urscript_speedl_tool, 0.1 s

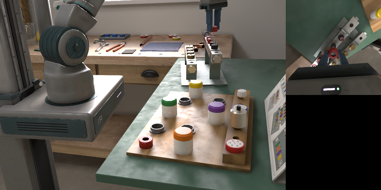R 264 202 1213, 0 100 -1, -77 0 -63, 33. Base. Camera 397, -2 36 93, 100 6 0

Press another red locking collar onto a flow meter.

speedl(in_tool([0.000, 0.000, 0.000, 0.00, 0.00, 0.00]), a=5)
rq_move(255)
set_base([0.000, 0.000, 0.00])
